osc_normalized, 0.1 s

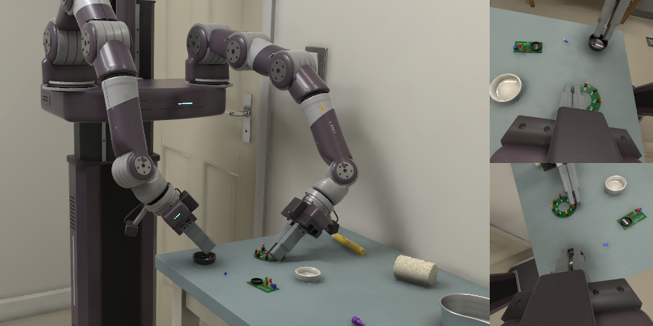R 478 -45 40, 16 66 -74, 97 -23 0, 11. L 536 93 20, -5 -71 -70, -100 6 0, 5. Camera 1624 -692 493, -82 53 -21, 53 85 4

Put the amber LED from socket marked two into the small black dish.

[0.001, 0.066, 0.003, 0.000, 0.000, 0.000, 0.77, 0.000, 0.000, 0.000, 0.000, 0.000, 0.000, 1.00]
